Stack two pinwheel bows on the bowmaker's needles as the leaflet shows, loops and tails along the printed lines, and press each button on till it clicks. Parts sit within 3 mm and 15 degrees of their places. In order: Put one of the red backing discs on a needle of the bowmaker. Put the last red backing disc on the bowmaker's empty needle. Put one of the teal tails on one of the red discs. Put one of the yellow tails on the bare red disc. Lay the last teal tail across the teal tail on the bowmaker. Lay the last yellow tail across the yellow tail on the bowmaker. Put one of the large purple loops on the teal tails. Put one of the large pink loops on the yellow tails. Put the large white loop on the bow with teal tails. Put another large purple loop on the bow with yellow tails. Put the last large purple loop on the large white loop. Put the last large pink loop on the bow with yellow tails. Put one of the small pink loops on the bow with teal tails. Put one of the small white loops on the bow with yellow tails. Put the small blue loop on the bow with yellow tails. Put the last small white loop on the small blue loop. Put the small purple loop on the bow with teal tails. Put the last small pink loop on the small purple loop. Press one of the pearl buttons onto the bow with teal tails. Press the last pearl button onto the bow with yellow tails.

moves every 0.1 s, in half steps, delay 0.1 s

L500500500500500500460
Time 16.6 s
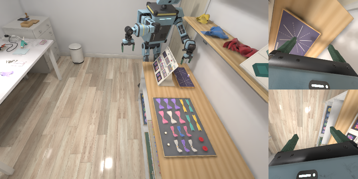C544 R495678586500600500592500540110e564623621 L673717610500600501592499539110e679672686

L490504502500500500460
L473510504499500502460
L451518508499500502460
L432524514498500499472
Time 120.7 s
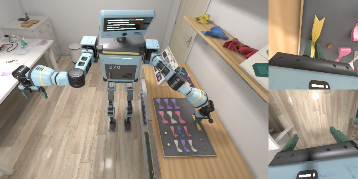C544 R343687410500600500600500507110e420638415 L652735411500600500400500494013e586648435

L502442507500500500496
L502432520500502500500
L506438544500506500496
L511452567500508500500
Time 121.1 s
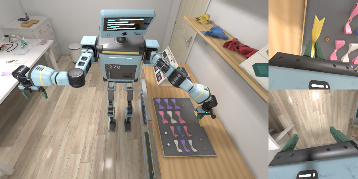C544 R343688410500600500600500507110e420638415 L652721416500600499400500496012e583636432

L512472589502508501500e507456504
L513488597502510501500e515460511
L512498601502510501500
L512498603500510500500
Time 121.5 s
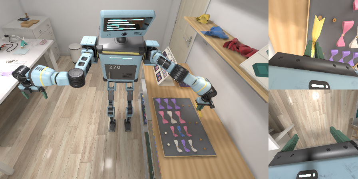C544 R343687410500600500600500507110e420638415 L655717436500600500400500503012e586627434

L512500603500510500500e531480521
L512500601500512500500e534482524
L510500603502512501500e537486527
L510500603502512501500e540484532
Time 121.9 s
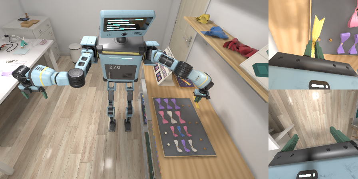C544 R343688410500600500600500507110e420638415 L657717456500600500401500511012e591624438

L510500603500512500500
L510500603500512500500
L508500602500512500500
L508500602500512500500e544496544
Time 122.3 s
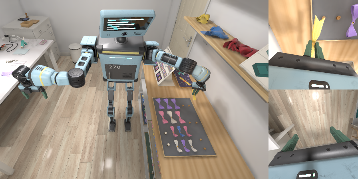C544 R343688410500600500600500507110e420638415 L659717479500600500402500520012e600622446

L506500601502510501500e546492551
L505500603502510501500e545500553
L505500603500512500500e543504555
L505500603500512500500e540506556
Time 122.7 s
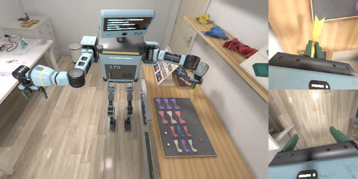C544 R343687410500600500600500507110e420638415 L660717504499600500404499529012e613621459

L504500601500510500500e539508560
L504500601500510500500
L503500602501510498500
L503502604501510498500
